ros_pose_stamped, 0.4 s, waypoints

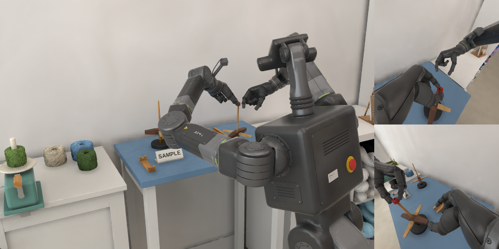R 532 -331 156, -15 72 -67, 98 19 -1, 28, tips 15 17 125, 15 77 125, 6 43 74, -10 40 66, -21 39 60. L 511 -212 205, -49 -47 -74, -70 71 0, 6, tips 16 -29 124, 16 -57 125, 6 -44 67, -10 -42 59, -21 -40 54. Base. Camera -493 957 638, 71 -63 -32, -67 -74 -4
right_pose: {position: {x: 0.5318, y: -0.3309, z: 0.1557}, orientation: {x: -0.583, y: -0.705, z: -0.252, w: 0.316}}
right_gripper: {position: 0.0282}
right_thumb: {thumb_x: 0.0146, thumb_y: 0.0171, thumb_z: 0.1245}
right_index: {index_x: 0.0149, index_y: 0.0771, index_z: 0.1255}
right_middle: {middle_x: 0.0062, middle_y: 0.0434, middle_z: 0.0743}
right_ring: {ring_x: -0.0104, ring_y: 0.0399, ring_z: 0.0660}
right_little: {little_x: -0.0214, little_y: 0.0388, little_z: 0.0597}
left_pose: {position: {x: 0.5108, y: -0.2119, z: 0.2049}, orientation: {x: 0.353, y: -0.862, z: 0.136, w: 0.337}}
left_gripper: {position: 0.0063}
left_thumb: {thumb_x: 0.0159, thumb_y: -0.0293, thumb_z: 0.1244}
left_index: {index_x: 0.0159, index_y: -0.0575, index_z: 0.1253}
left_middle: {middle_x: 0.0062, middle_y: -0.0436, middle_z: 0.0670}
left_ring: {ring_x: -0.0096, ring_y: -0.0416, ring_z: 0.0595}
left_little: {little_x: -0.0211, little_y: -0.0401, little_z: 0.0540}
base: {forward: 0.0000, left: 0.0000, turn_left: 0.000}

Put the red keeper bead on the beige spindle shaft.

right_pose: {position: {x: 0.5318, y: -0.3309, z: 0.1558}, orientation: {x: -0.583, y: -0.705, z: -0.251, w: 0.316}}
right_gripper: {position: 0.0281}
right_thumb: {thumb_x: 0.0147, thumb_y: 0.0165, thumb_z: 0.1245}
right_index: {index_x: 0.0148, index_y: 0.0772, index_z: 0.1255}
right_middle: {middle_x: 0.0062, middle_y: 0.0435, middle_z: 0.0738}
right_ring: {ring_x: -0.0104, ring_y: 0.0398, ring_z: 0.0660}
right_little: {little_x: -0.0211, little_y: 0.0389, little_z: 0.0597}
left_pose: {position: {x: 0.5122, y: -0.2121, z: 0.1462}, orientation: {x: 0.353, y: -0.862, z: 0.136, w: 0.337}}
left_gripper: {position: 0.0000}
left_thumb: {thumb_x: 0.0168, thumb_y: -0.0339, thumb_z: 0.1230}
left_index: {index_x: 0.0166, index_y: -0.0528, index_z: 0.1239}
left_middle: {middle_x: 0.0062, middle_y: -0.0437, middle_z: 0.0668}
left_ring: {ring_x: -0.0097, ring_y: -0.0418, ring_z: 0.0589}
left_little: {little_x: -0.0208, little_y: -0.0405, little_z: 0.0537}
